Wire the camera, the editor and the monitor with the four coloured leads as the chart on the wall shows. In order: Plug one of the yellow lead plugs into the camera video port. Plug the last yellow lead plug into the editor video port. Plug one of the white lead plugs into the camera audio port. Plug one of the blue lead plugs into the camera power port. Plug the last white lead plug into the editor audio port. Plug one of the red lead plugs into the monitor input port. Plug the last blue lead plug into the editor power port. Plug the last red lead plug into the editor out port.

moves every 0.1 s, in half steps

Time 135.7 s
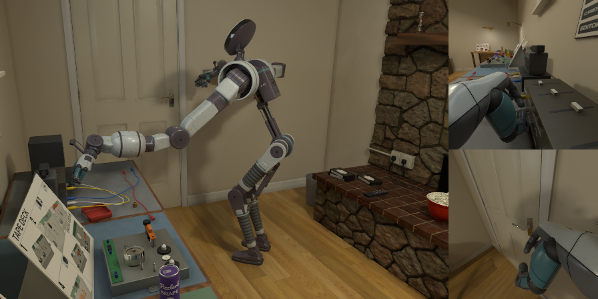C516 R452580977465582454420500560014t524535633i526583635m509555593e607547993 L327656636459579455451523584000t523456633i527430636m509445581e436624741

L503500503t506480490i504519487m500499499
hold
L500500500t506480489i505520486m500500498
Lt504484492i503516490m500500499
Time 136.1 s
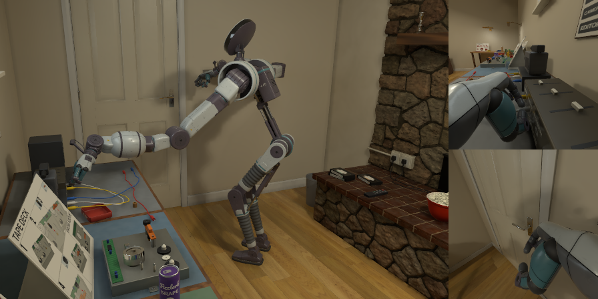C516 R452580976466582454420500560014t524535633i526583635m509555593e607547993 L327656636459579455451523584000t524456633i527430637m509444580e436624741

Lt502495498i501506497
Lt500501500i501500500m500500501
Li500499500
Lt500501500i500498500
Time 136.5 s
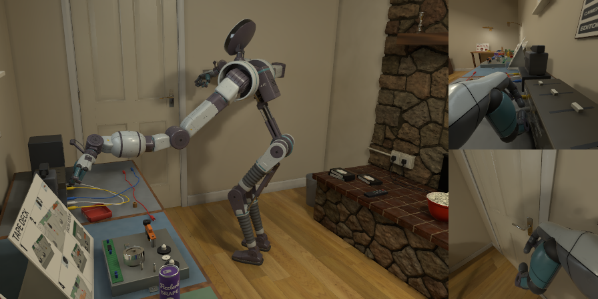C516 R452580976465582454420500560014t524535633i526583635m509555593e607547993 L327656636459579455451523584000t523457633i528430637m509444580e436624741

Lt501501500
Lt501503500i500497500
Lt500508500i499491499m500501504
Lt500508500i499491499m500500507
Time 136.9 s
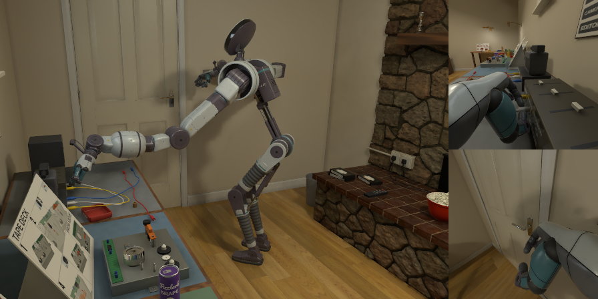C516 R452580976466582454420500560014t524535633i526583635m509555593e607547993 L327656636459579455451522584005t524460633i527425636m509445581e436624741

Lt500504500i499495499m500500507
L500496500t500499500m500500507
L501482504m499501506
L506466511t500502500i499498500
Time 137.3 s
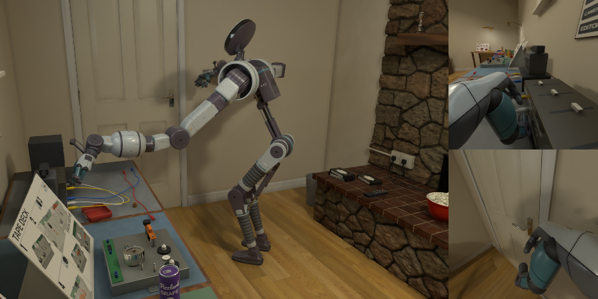C516 R452580976466582454420500560014t524535633i526583635m509555593e607547993 L327655637459579455451522584010t524463633i526420635m509445591e436625741

L513452515501500501500
L523446517i500498500m500500501
L540436516506500503500
L556430520507500504500
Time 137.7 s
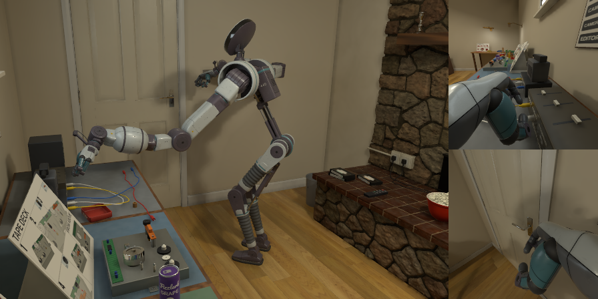C516 R452580976466582454420500560014t524535633i526583635m509555593e607547993 L331645640458579456450520584014t524466633i526418636m508446593e439629745

L565420521507500504500
L568420524507500504500
L563424522507500504500
L555436517509498503500
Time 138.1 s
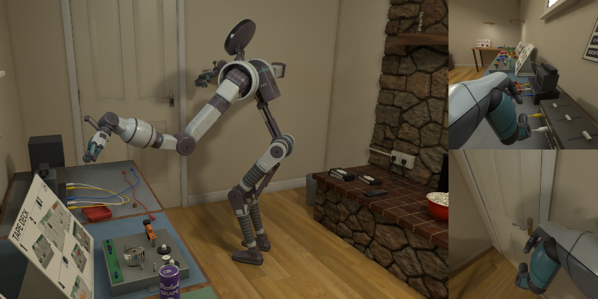C516 R452580976466582454420500560014t524535633i526583635m509555593e607547993 L344629645455580460450514586014t524466633i526418636m508446593e444636749

L541452512
L527466509
L513486507503500500500
hold
